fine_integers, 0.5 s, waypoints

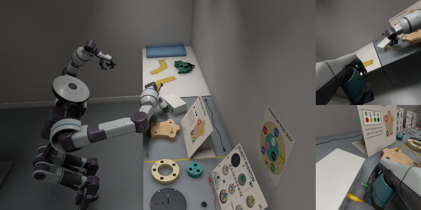R 846 156 37, 21 28 -94, 29 -93 -21, 0, tips 25 43 133, 27 68 136, 9 56 79. L 429 496 334, 0 0 -100, -100 -1 0, 9, tips 24 -37 133, 26 -79 135, 8 -54 93. Base. Camera 418 -1527 1357, 17 79 -59, 97 -24 -3
84607,15642,3698,-28372,-3890,-3647,0,2539,4305,13322,2734,6770,13612,887,5562,7861,42939,49554,33429,-22252,22115,-7,882,2445,-3742,13274,2618,-7929,13508,801,-5399,9295,0,0,0

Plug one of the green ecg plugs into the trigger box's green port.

85444,15884,3739,-28346,-4013,-3630,0,2633,5112,12916,2828,6071,13211,886,5564,7780,42923,49557,33432,-22247,22113,-19,882,2445,-3742,13274,2618,-7929,13508,801,-5399,9295,-12,-8,-1
